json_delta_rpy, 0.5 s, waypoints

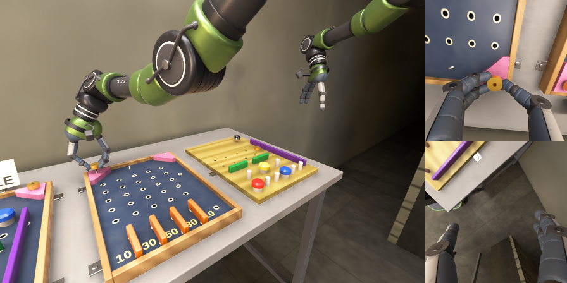R 686 -51 185, 0 0 -100, 100 0 0, 126, tips 0 -75 146, 12 74 147, -12 74 147. L 436 749 49, 2 -2 -100, -53 85 -3, 17, tips 0 17 144, 12 -16 146, -12 -17 146. Base. Camera -129 412 336, 93 -5 -36, -5 -100 0

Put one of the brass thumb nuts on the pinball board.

{"right": {"position": {"x": 0.0, "y": -0.1, "z": 0.0}}, "left": {"position": {"x": -0.3, "y": 0.7, "z": -11.0}, "rotation": {"roll": -0.2, "pitch": 0.0, "yaw": 0.0}, "grip": 0.02, "thumb": {"thumb_x": 0.0, "thumb_y": -7.0, "thumb_z": -2.0}, "index": {"index_x": 0.0, "index_y": 7.4, "index_z": -2.3}, "middle": {"middle_x": 0.0, "middle_y": 9.0, "middle_z": -3.0}}, "base": {"forward": 0.1, "left": 0.0, "turn_left": 0.0}}
